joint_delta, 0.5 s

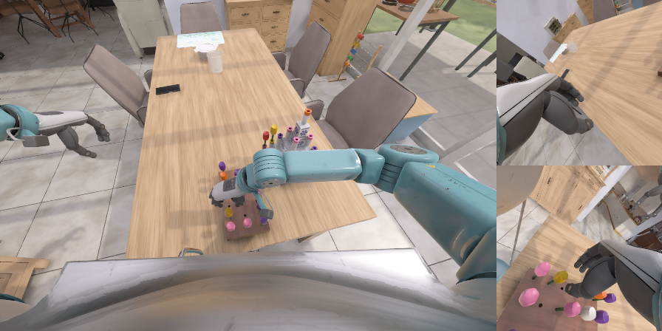R joints 61 23 -89 117 51 -56 10, 295 52 171, 0 0 -100, 10 100 0, 38, tips 15 20 124, 21 73 126, 4 73 126. L joints 52 93 -52 123 71 -52 32, 419 401 319, 0 0 -100, -99 10 0, 41, tips 15 -19 124, 21 -75 126, 4 -75 125. Torso joints 389. Base. Head -2 57. Camera 112 -2 672, 54 -2 -84, -4 -100 0

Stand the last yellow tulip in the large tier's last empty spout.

R483485480478496521470501t500499500m500500500 L500500500500500501500501t500500500i500499500m500499500 B500500500
